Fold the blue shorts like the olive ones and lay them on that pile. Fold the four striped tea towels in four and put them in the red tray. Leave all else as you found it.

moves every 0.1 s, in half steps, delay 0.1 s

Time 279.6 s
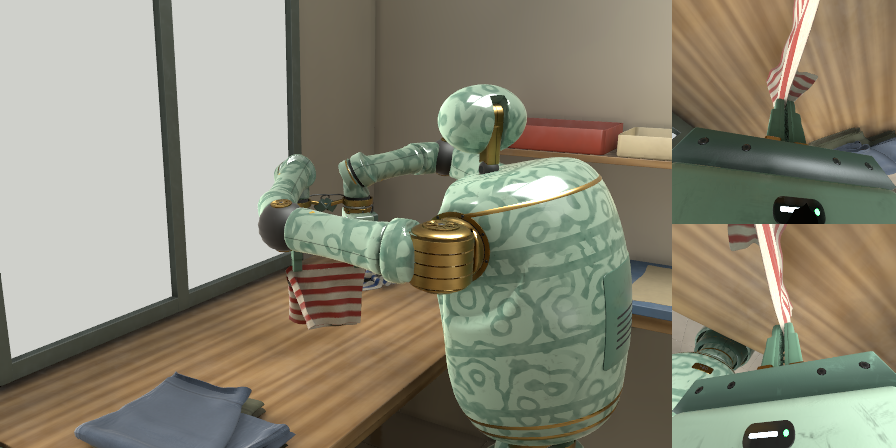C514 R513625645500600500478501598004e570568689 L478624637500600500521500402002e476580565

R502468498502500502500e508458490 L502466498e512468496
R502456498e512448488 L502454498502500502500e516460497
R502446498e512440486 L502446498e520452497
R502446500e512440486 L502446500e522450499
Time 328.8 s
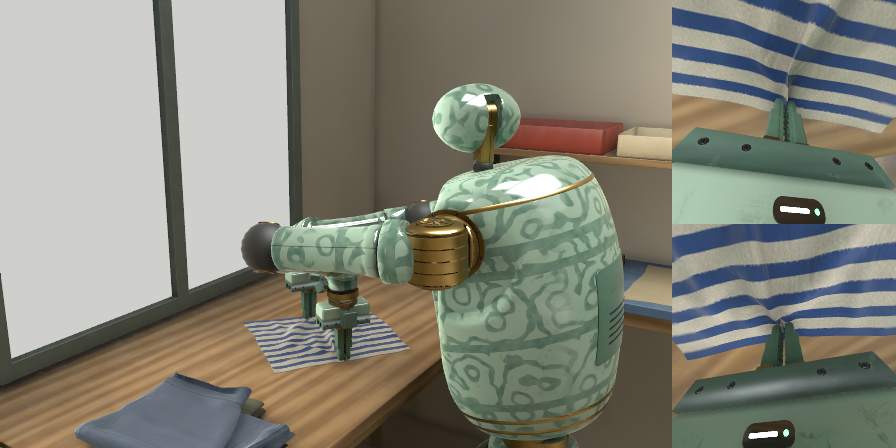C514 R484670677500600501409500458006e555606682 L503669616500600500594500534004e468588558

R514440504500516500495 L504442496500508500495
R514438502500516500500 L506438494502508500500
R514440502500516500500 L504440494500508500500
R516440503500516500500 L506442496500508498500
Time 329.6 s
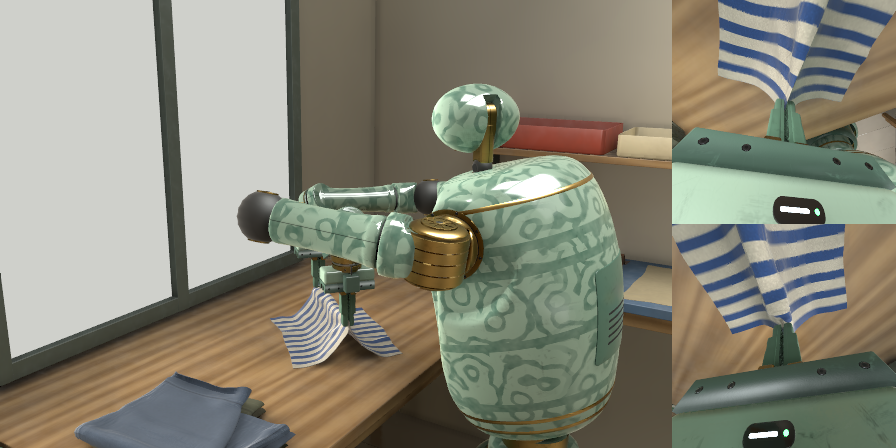C514 R491648678500600500403500477003e562593691 L506647614500600500597500523002e468572556

R542452499500508498500 L522452493500508500500
R542450497498508498500 L522450493500508500500
R540450497498508498500 L524450493500508500500
R540450499500508500500 L524452495500508500500
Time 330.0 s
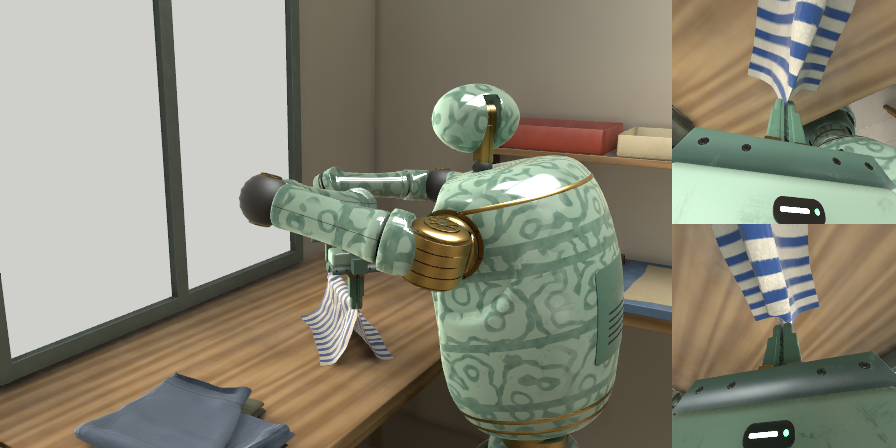C514 R500638678500600500402500482003e569587696 L511636613500600500598500518002e469565556

R540452499500508500500 L522452493498508500500
R540450499500508498500 L522450493498508500500
R540450497500508498500 L522450493500508500500e510474500
R538452497500506498500 L522454493500506498500
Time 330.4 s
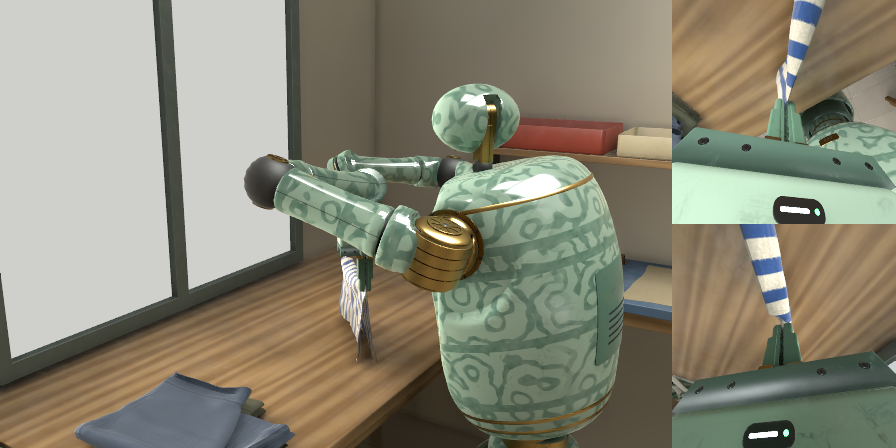C514 R508628678500600500401500488003e576580699 L516626612500600500599500512002e472557556

R526470499500504500500 L514472496500504498500
hold
hold
hold
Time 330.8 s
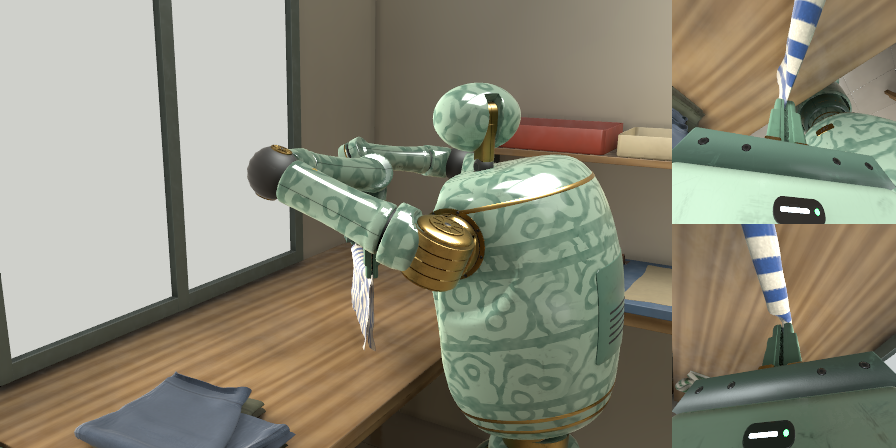C514 R513621677500600500400500491003e581575701 L519620611501600500600499509002e473554556

hold
hold
hold
R500500498
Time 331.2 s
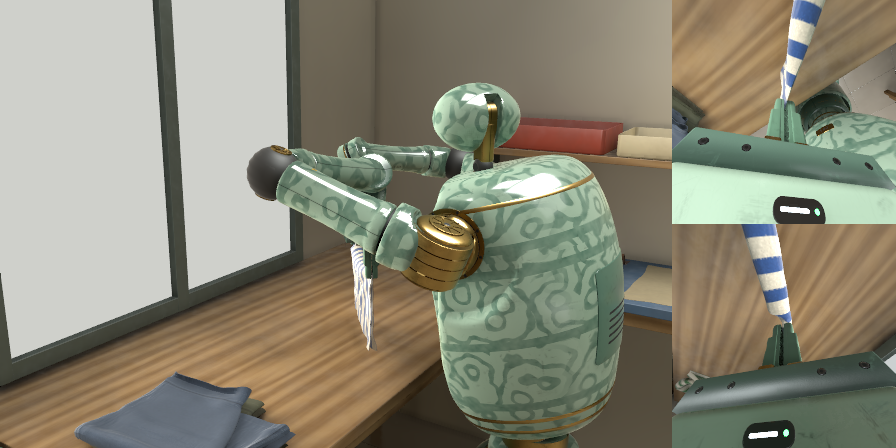C514 R513621677500600500400500491003e581575700 L519620611501600500600499509002e473554556

hold
hold
hold
hold
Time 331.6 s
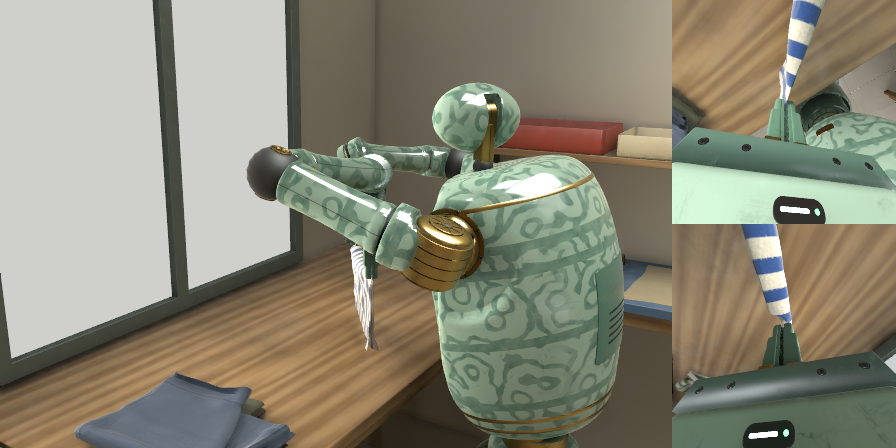C514 R513621677500600500400500491003e580575700 L519620611501600500600499509002e473554556

hold
hold
hold
hold
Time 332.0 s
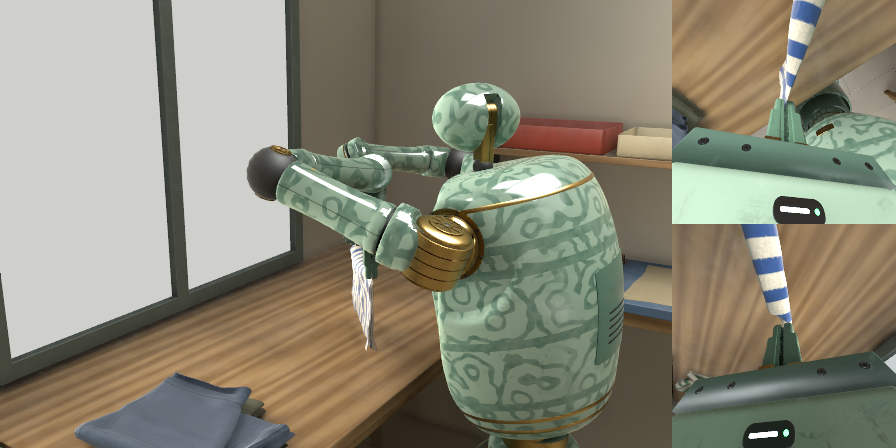C514 R513621677500600500400500491003e580575700 L519620611501600500600499509002e473554556

hold
hold
hold
hold
hold
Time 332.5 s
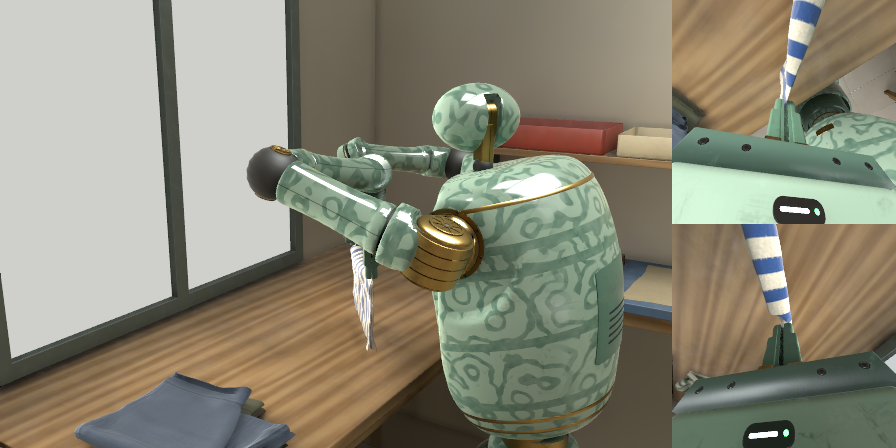C514 R513621677500600500400500491003e580575700 L519620611501600500600499509002e473554556

hold
R492514498 L492514498
R484530499 L484530497
R478538497 L478538497
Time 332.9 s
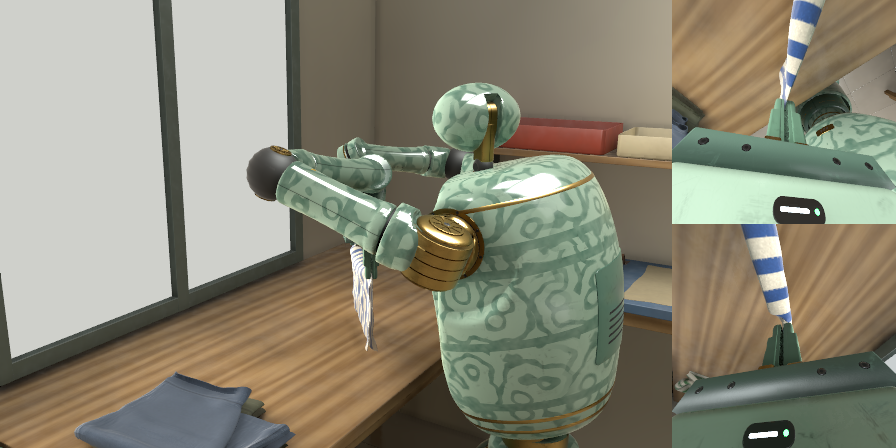C514 R512622677500600500400500491003e580576700 L518621611501600500600499509002e472555556

R476538497 L478538497
R468536497500500498500 L470538497500500498500
R458538495500502494500 L458538495500500496500
R452536494502500494500 L452536494502500494500
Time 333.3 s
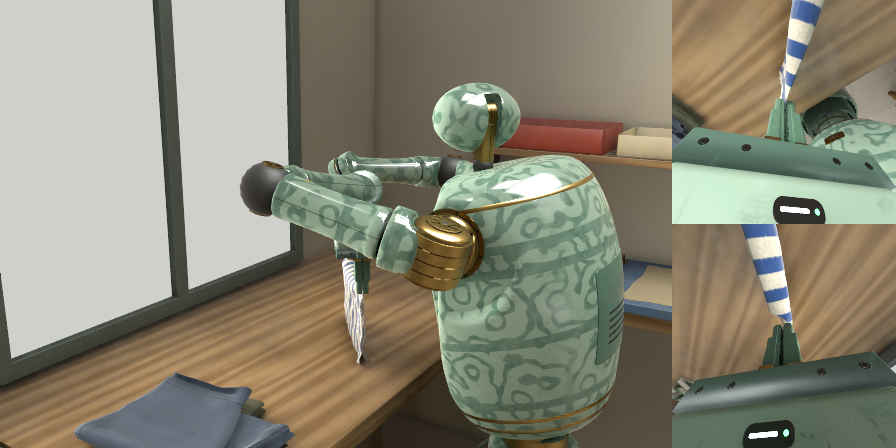C514 R507631677501600500400501491003e575581698 L513629611501600500600499509002e469562554

R452538494502500494500 L452538494502500494500
R456538496 L456540494502500496500
R458544495500500496500 L458544495500500496500
R460544495 L460546495500500496500
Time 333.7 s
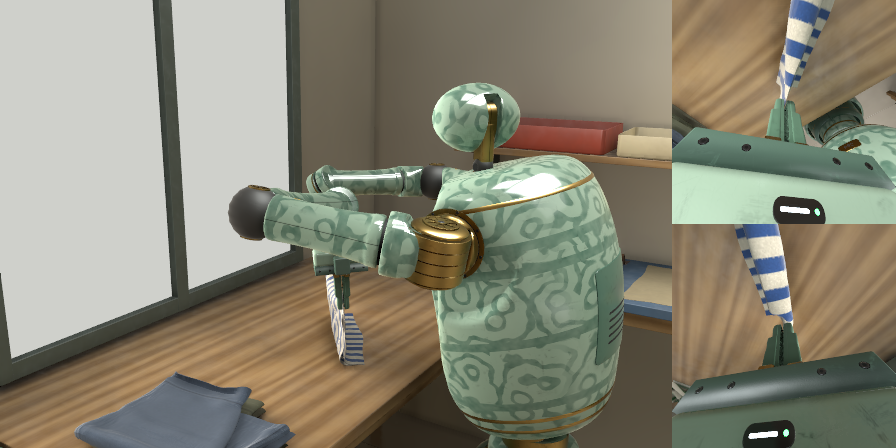C514 R497639676506600500401506491003e564586693 L502638610506600500599494509002e465571547

R460546495502500498500 L462546495502500496500
R460546497502500498500 L462546495502500496500
R460544497502500496500 L462546495
R462544495502500496500 L462544495500500496500
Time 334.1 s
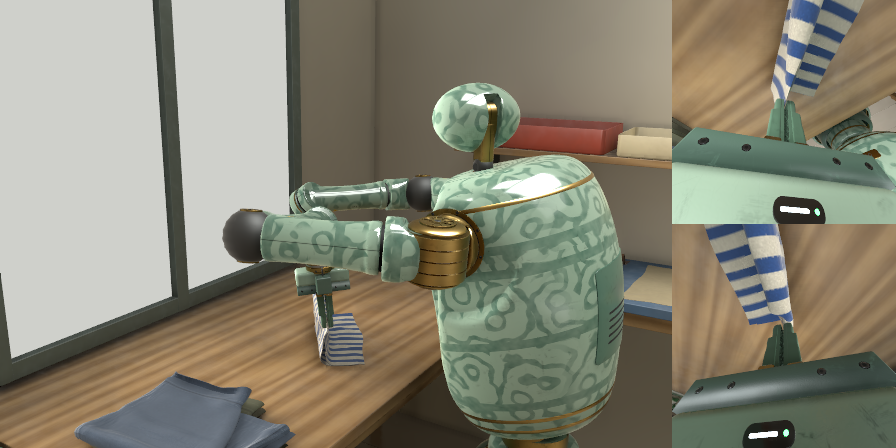C514 R488649675509600500401509491003e555591685 L494648609509600501599491509002e463579542

R464544495502500496500 L464544495
R464544497 L466544495502500496500
R464540497502500498500 L466544495502500496500
R470534497502500498500 L472536497
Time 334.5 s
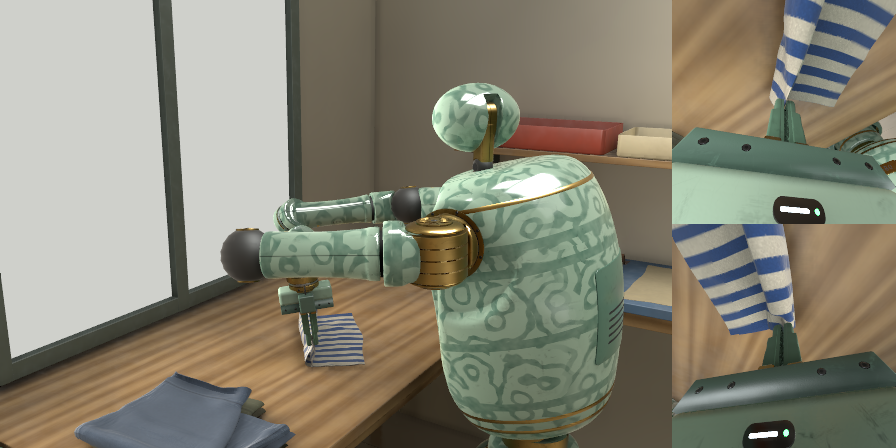C514 R480659674513599501401513491003e545596674 L486657608512599501599488509002e462587539

R476524499 L480526499500500498500
R478522501502500500500 L484520499
R482520499 L486518498
R492512496502500498500 L490512496
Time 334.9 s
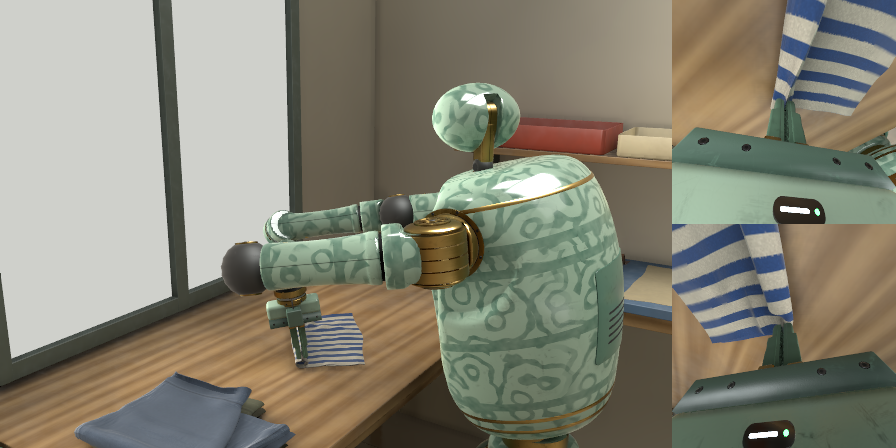C514 R475665674515599501401515491003e537598660 L481664608515599501599485509002e463592538

L498504498
hold
hold
R500498500500500500510 L500498500500500498510
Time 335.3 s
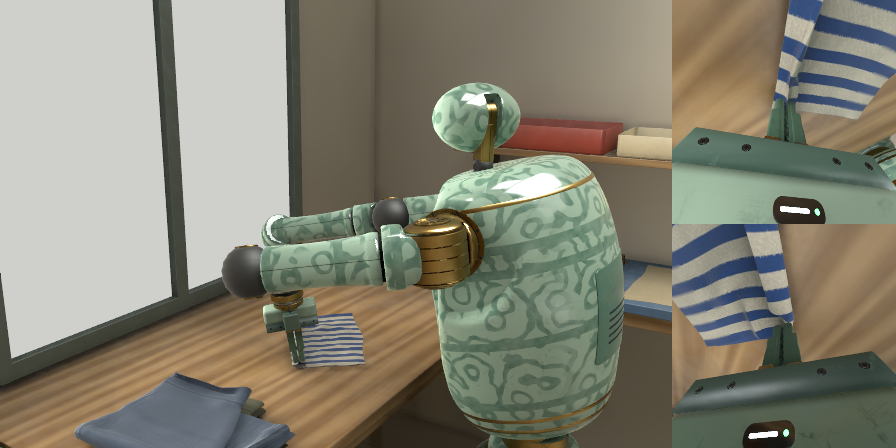C514 R474667674515599502402515491003e533597651 L479666608514599501599486509002e463593537

R498496500500500502509 L498496500500500500509
R496494498500500502510 L496496498500500502515
R494494500500500502500 L496494498
R494494500500500502514 L496494498500500502514
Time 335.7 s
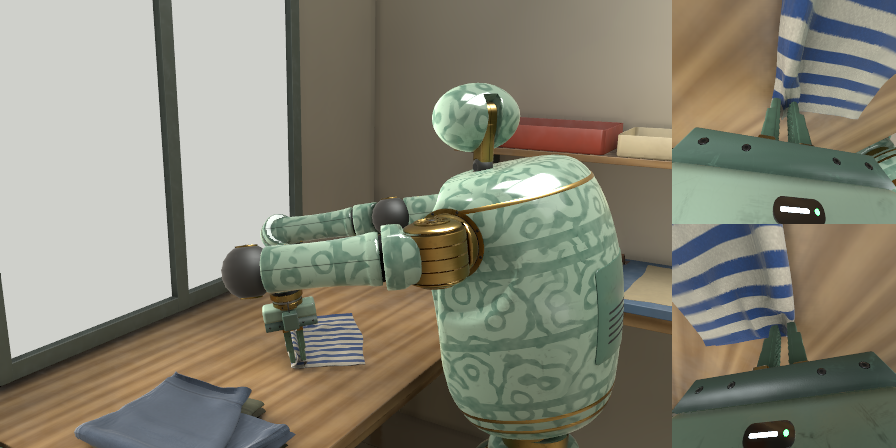C514 R473667674515599502401515491019e533597652 L479665608514599501599486509019e463593537

R494494498498500502500 L494494500500500504500
R494492498498500502503e506498514 L494492500500500504503
R496478498500500504500e520500555 L498478500500500504500
R500464500500500504503e529494573 L500464498500500504500
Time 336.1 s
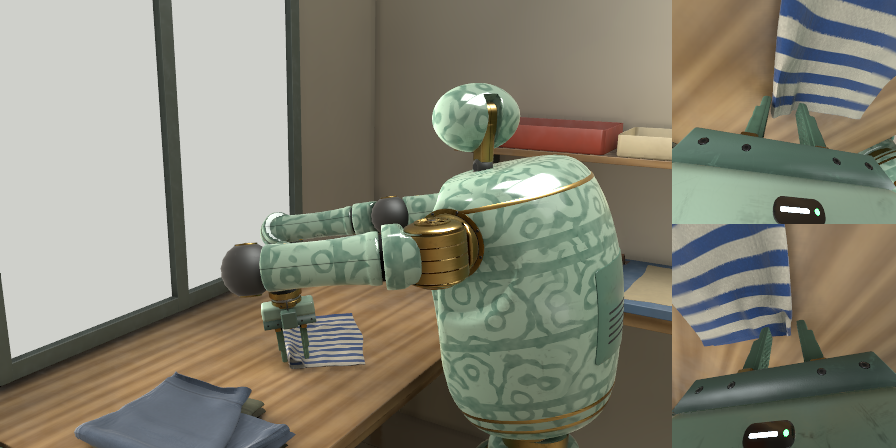C514 R472666674513599501401513491036e533597652 L478664608512599501599488509036e462592537

R502454502498500506500e528488563 L500454500500500506500
R504458500498500506500e520486547 L502458498
R502472498e513490526 L500474500498500502500
R502488498e504496506 L502490500498500502503
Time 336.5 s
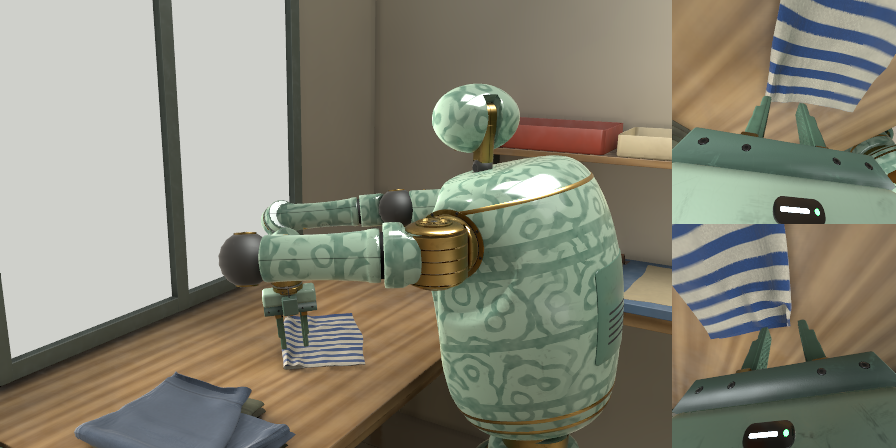C514 R472658674509600501401509491039e538595665 L477656607509600501599491509036e462586537

Re498502498
R500500500
L500498500
hold
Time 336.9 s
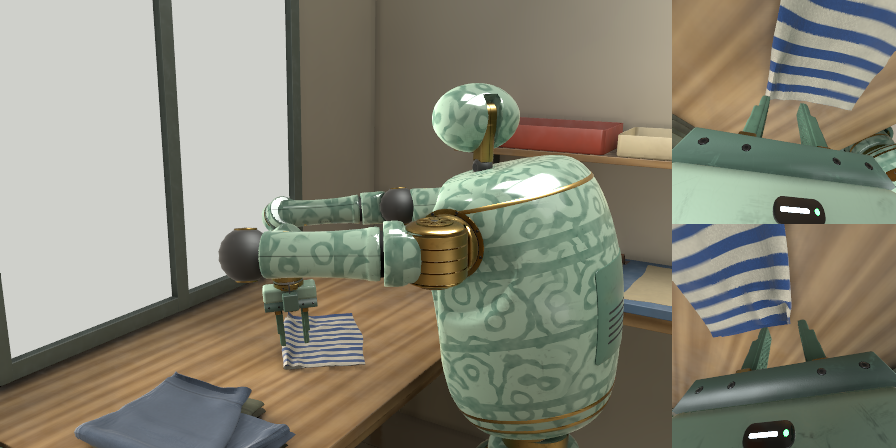C514 R472656674508600501401508491039e539594666 L477655607508600500599492509039e462585537

hold
hold
R522484493500514502500 L496486508502516500500
R543472484502530502503 L491472516502530502503
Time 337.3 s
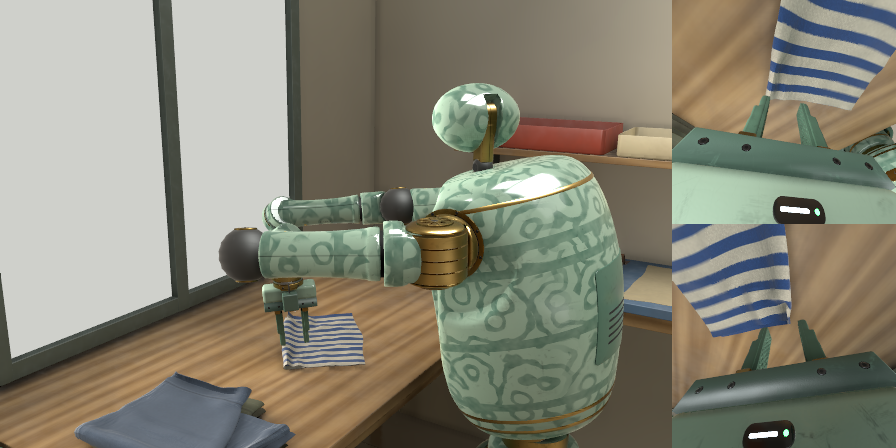C514 R472656673508600501401508492039e539594666 L477655608508600500599492508039e462585537

R557466484502536504500 L489464520502534504500
R557466482500536504504 L489464520500536504500
R557466482498536502500 L487466520500536504500
R555464480498536502500 L489466520502536504504
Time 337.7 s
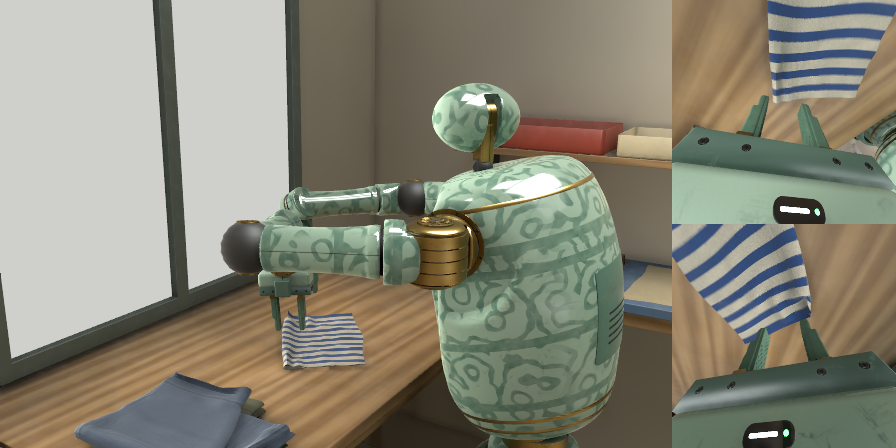C514 R483649670505600500402505517044e550593681 L475648612506600499598494482042e462583540

R555464480500536502500e544464543 L489466520502536504500
R555466482500536502504 L489466520502534504500
R555466484500536502500 L489466520502534504500
R555464482500538502500 L489464520502536504503
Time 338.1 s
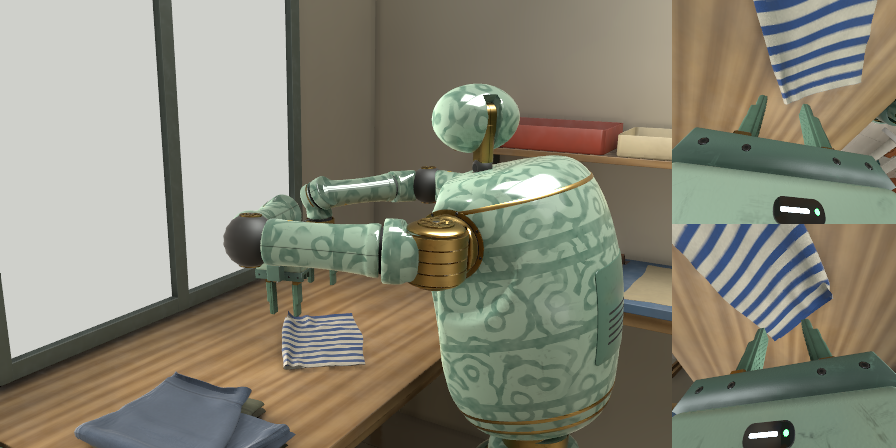C514 R494642666502600500409502542048e559586690 L472641616503600500590497457046e463581544

R555464482500538502500 L487466520500536504500
R553468480500536502500 L489468520500536504500
R539476477500534500500 L497476524502534504500
R525484473500536498504 L507486528502534502500
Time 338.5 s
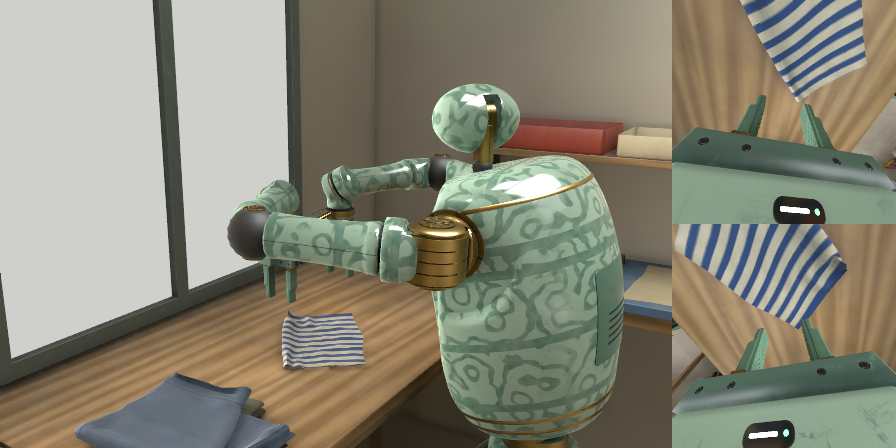C514 R504635663500600500424499565048e568579695 L470634621501600499576499435049e464578548

R515490469500536498500 L511492530500534500500
R513492470500534500500 L513492532500534500503
R515490471498534500500 L513490532500534500500
R515492471498534500500 L511490530500534500500
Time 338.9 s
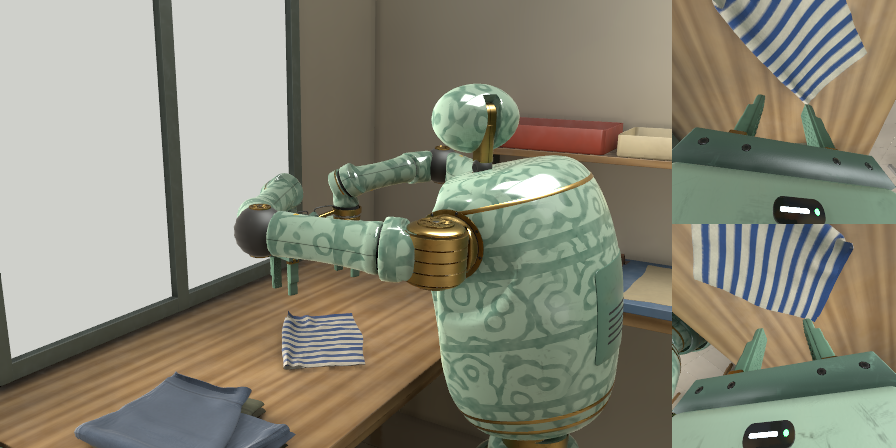C514 R507633656500600501442499582052e568574695 L472632627500600500557499418052e466579554

R513492470500536500500 L511492532502534500500
R513492470500534500500 L511492530502534500500
R515490469500534500503 L511492530500534500500
R515490471500534500500 L513490532500534502503
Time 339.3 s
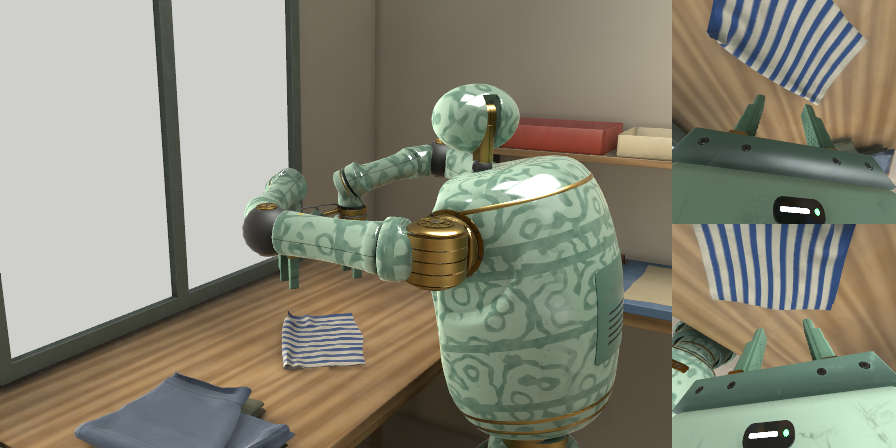C514 R510632650500600500465500594054e567570694 L474630634501600500535499406052e469580561

R513490472500534500500 L513492532502534502500
R511492472498532500500 L511492528502532500500
R509496482498520498500 L507494516500520500500
L504496506500508500500
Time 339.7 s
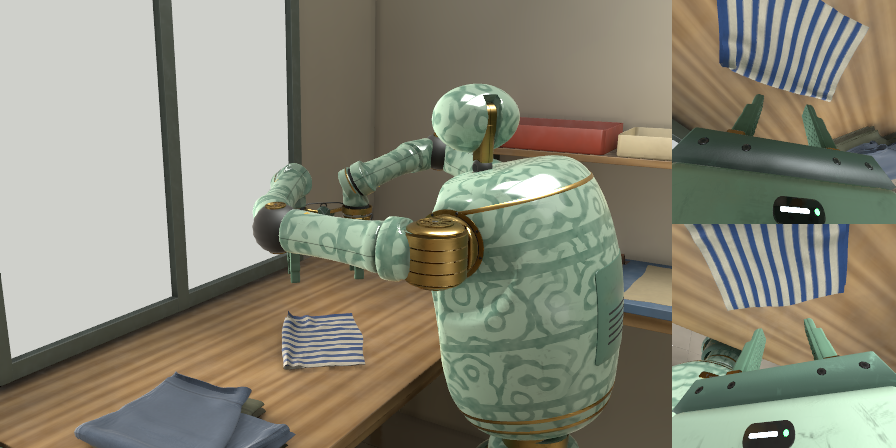C514 R513630644500600500489500599055e566565692 L476629640501600500512500401055e473581567

R502498498500500500500
R500498500
R500498500
L500500500
hold
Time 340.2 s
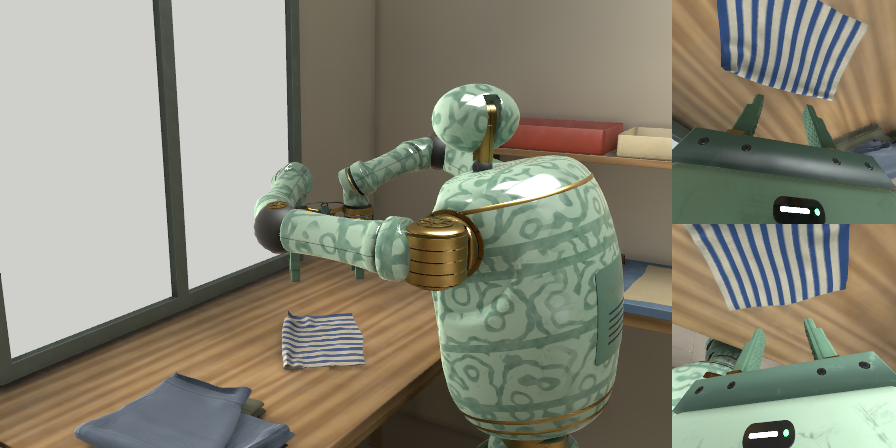C514 R513630644500600500490500599055e566565692 L477629640501600500510500401055e474581568

hold
hold
R498540498 L498540500
R494582498500502500500 L496582500500502500500
R492604500 L494604500500504500500
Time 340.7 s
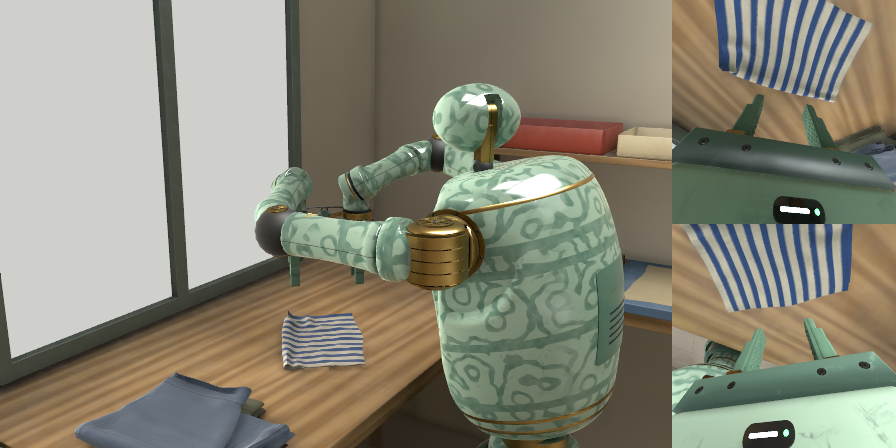C514 R513636644501600500490500599055e565566692 L476634640501600500510500401055e474583568

R492602502 L494602500
R494598500500502502500 L498600500502504502500
R494594498 L498594500
R496560500 L498560498500502500500
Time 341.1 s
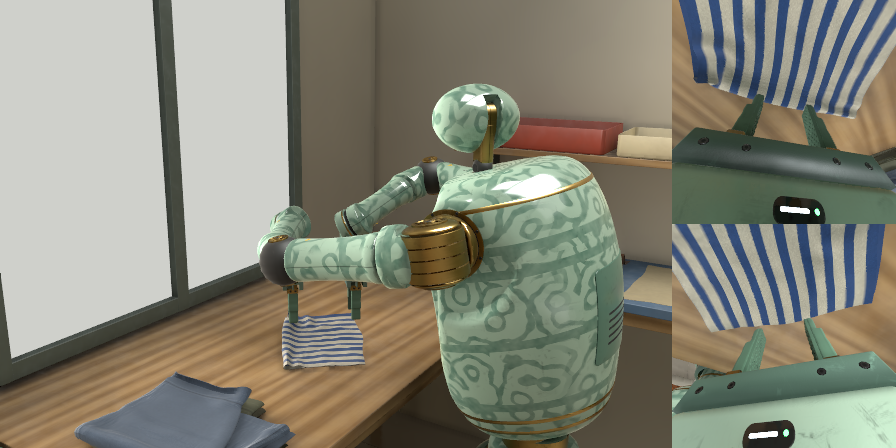C514 R511657644501600500491500600055e562581692 L475656641500600500507500400055e476597568

R500520500
L502498500
hold
R500502500 L500502500
